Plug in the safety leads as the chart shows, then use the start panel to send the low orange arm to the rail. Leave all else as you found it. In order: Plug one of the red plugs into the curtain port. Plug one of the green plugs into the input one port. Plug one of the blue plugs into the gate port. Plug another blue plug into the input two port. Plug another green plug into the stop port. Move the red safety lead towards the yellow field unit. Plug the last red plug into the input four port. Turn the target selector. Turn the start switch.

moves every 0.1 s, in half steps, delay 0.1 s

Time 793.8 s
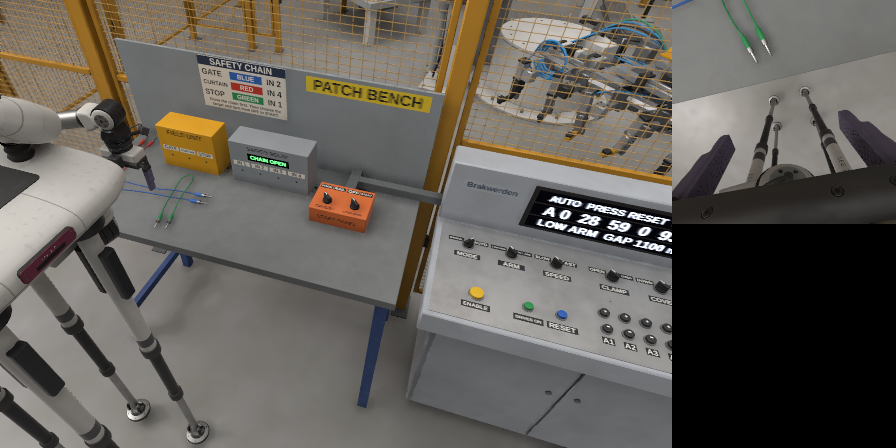C544 R356704501500600500596500471110e269674511

B502519500
B502518499
B502516500
B502514500
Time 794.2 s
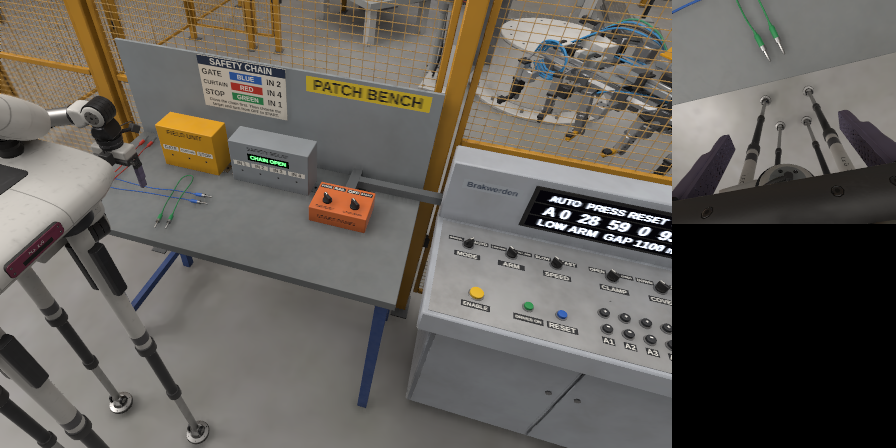C544 R349704504500600500596500471110e263674514

B501513500
B501511499
B501510500
B501508500
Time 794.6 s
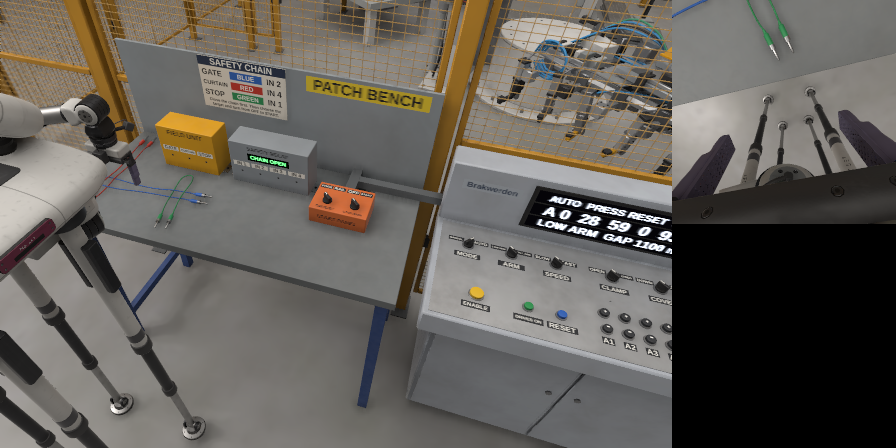C544 R344703506500600500596500471110e258674515

B500506500
B500504500
hold
hold
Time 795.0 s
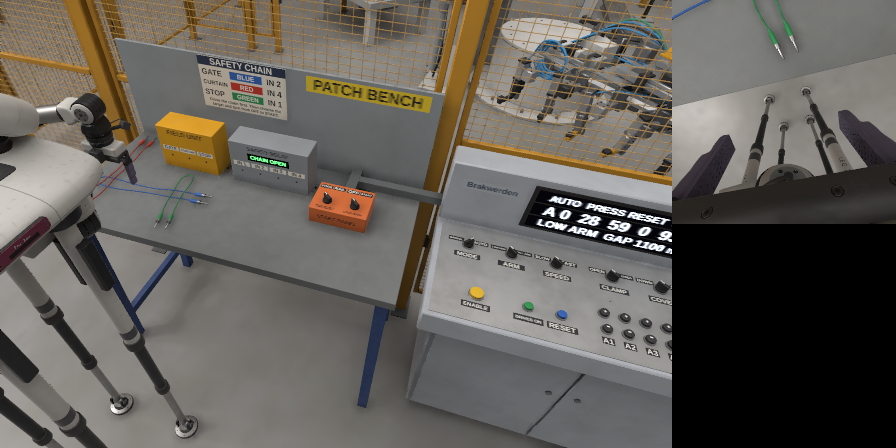C544 R342703507500600500596500471110e256674516

hold
hold
hold
hold
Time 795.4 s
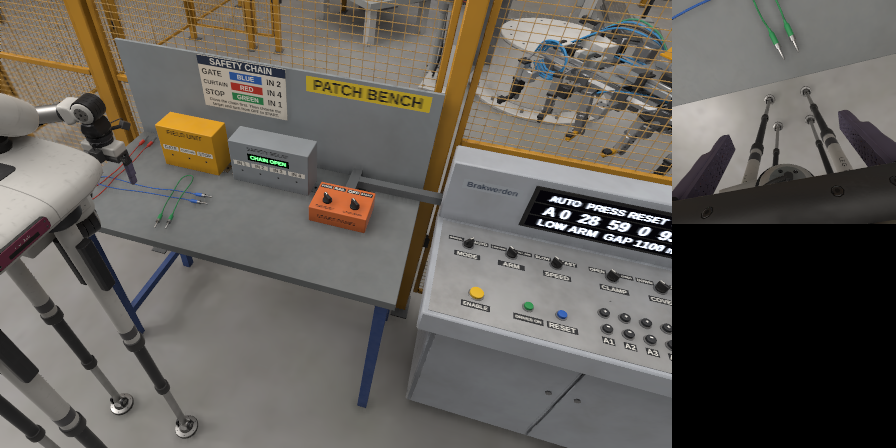C544 R342704507500600500596500471110e257674516

hold
R504502498498496499500
R508508496493490495500
R513512495488484492500
R517516492484478491500
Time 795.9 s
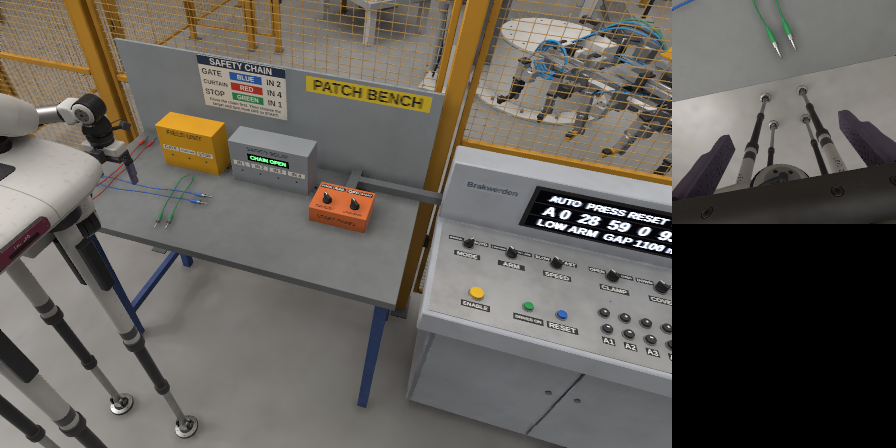C544 R343705506503600496597497477110e256674516

R523518491480470491500e491512499
R530522489475462487500e488518499
R536522486469454486500e485520497
R541522487464448485500e483520493
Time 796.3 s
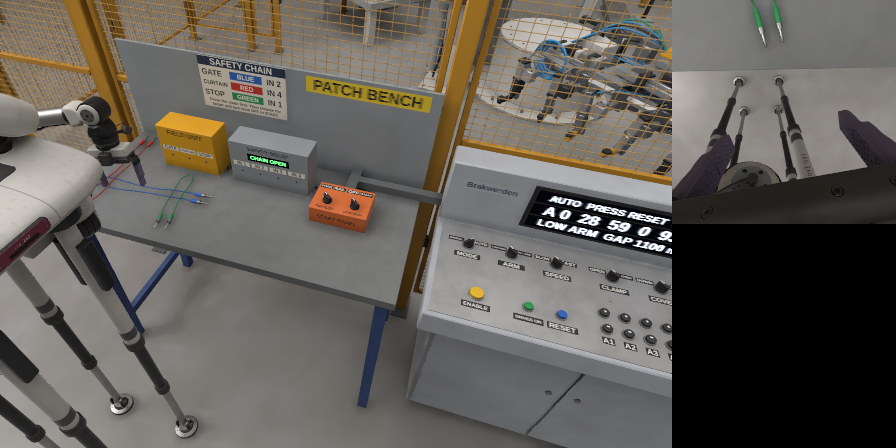C544 R349709504514597481599487504110e254677515

R545520487457442485500e481524492
R550518488451434486500e480528491
R554512491443428488500e479528488
R559506499435422489500e477532487
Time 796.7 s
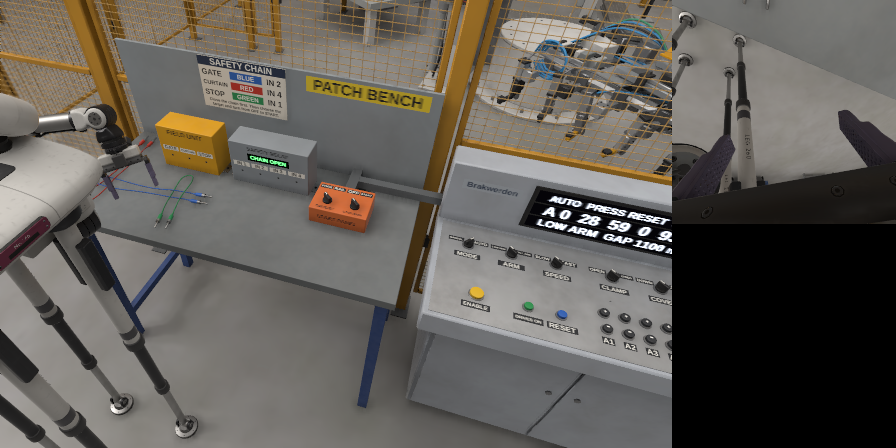C544 R359713501535585461585488551110e250682513

R563500511426416491500e476536486
R565492525416410491500e474542482
R568478546405406490500e475540480
R564464576395406486500
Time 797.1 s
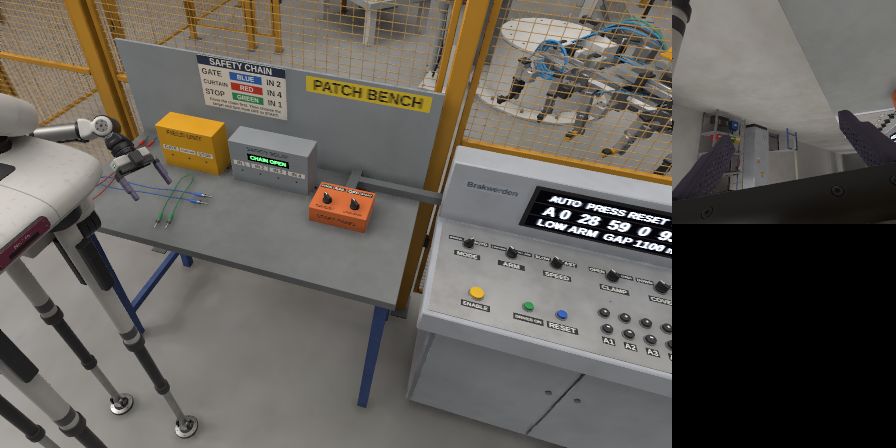C544 R372711506568555452540527588110e246689510

R556450613390406480500
R539442658387406473500e479538481
R515442704391406468500e484530484
R483456733399408467500e489524488
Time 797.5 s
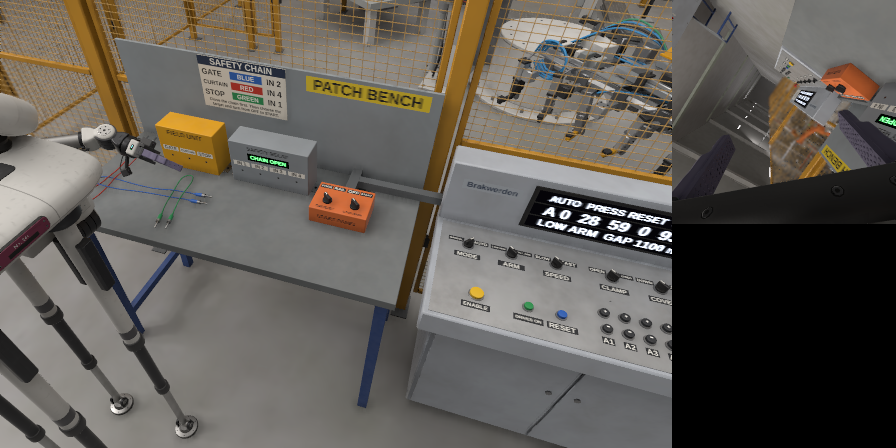C544 R381701536597512481500585553110e242696507

R450478745409412469500e493526495
R423504743417416472500e492518494
R397532735422418476500e496518499
R374560722422418480500e497516501
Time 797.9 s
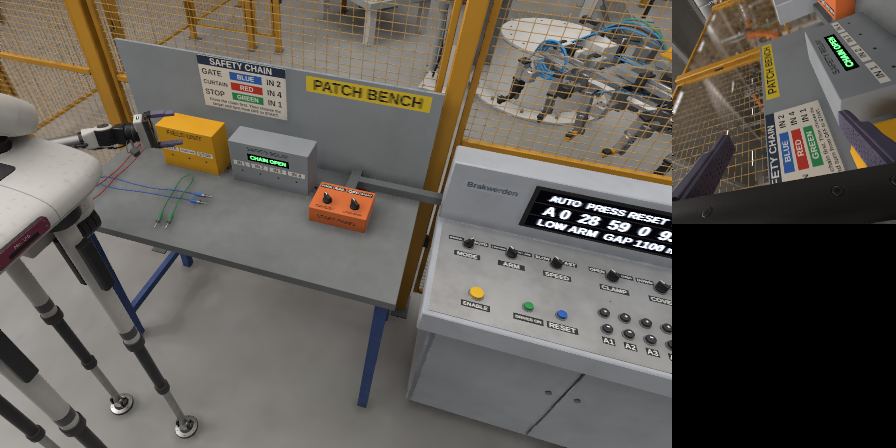C544 R367700584593498537504600495110e241699507

R354584705420418482500e496520502
R338604682416418484500e498522506
R334612650416420484500e504522515
R344602614421426484500e506518519
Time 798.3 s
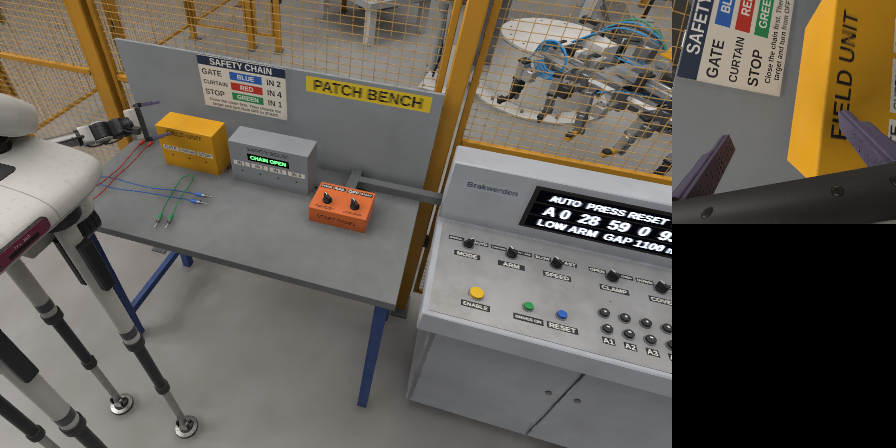C544 R338718619563522575532580450110e241701508

R343598598427428489500e507524522
R512502501499502497500
hold
hold
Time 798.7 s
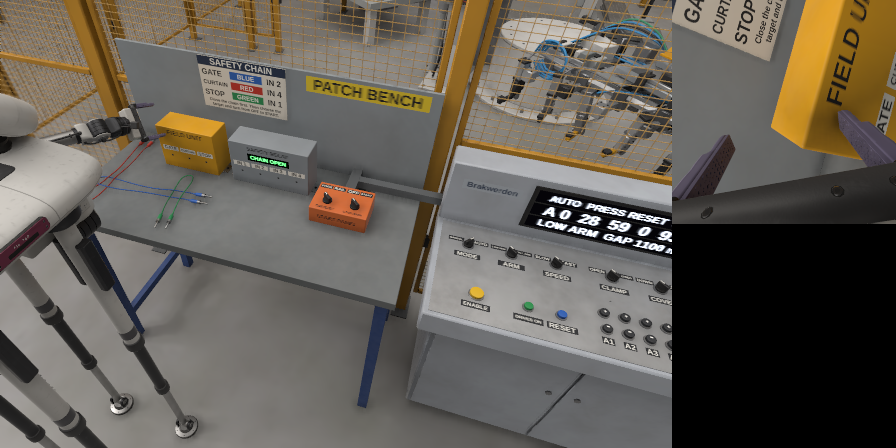C544 R337720620562524575533578448110e241700508

hold
hold
R492496487496494499500
R482496470489490498500
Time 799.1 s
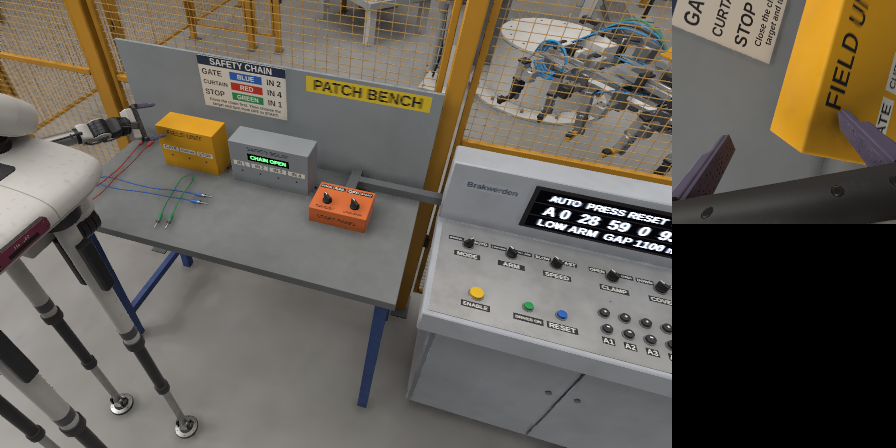C544 R336720619561525576534578447110e241701507

R467496456485484494500
R459500450478480492500
R450508456471474492500
R445514467467470492500
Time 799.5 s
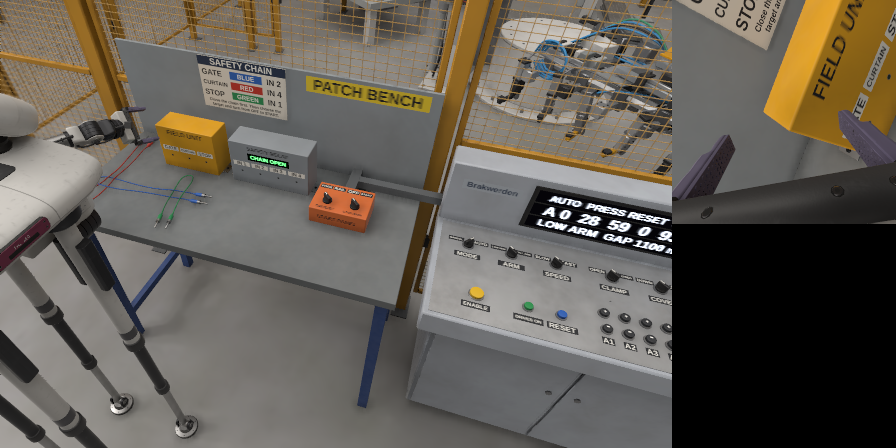C544 R329720610551534579545568442110e237701497

R442522482462468491500e499460470
R440526492461468490500e507452483
R440530500461468490500e510454492
R440530500462468491500
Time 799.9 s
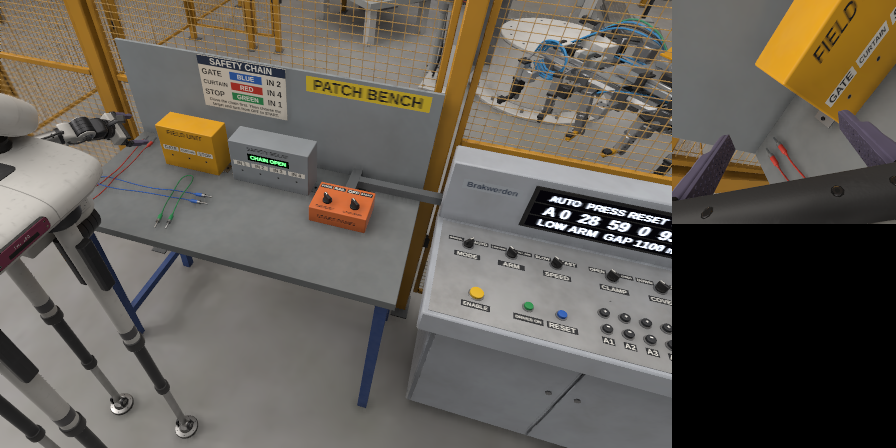C544 R317725608537552577563548439110e237693493

R441530501462468491500
R443530502462466491500
R444530508461466493500
R445532516461468493500e518474530
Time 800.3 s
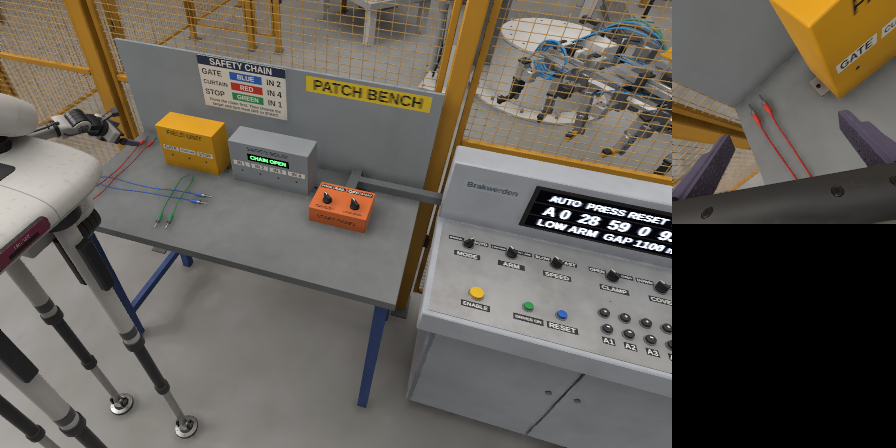C544 R305731608523569568579527445110e239688494

R450534531462468491500e523482547
R456534550465470491500e528492565
R468532568470474494500
R482530580476480496500
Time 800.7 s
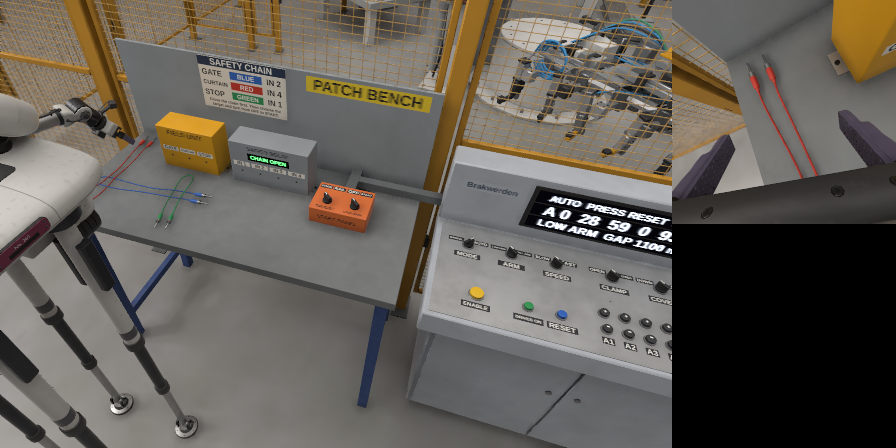C544 R296737618516583553590510458110e244687506

R490526585481484496500
R493524585485486497500e548522586
R492524579487488498500e550518578
R495520571489488498500
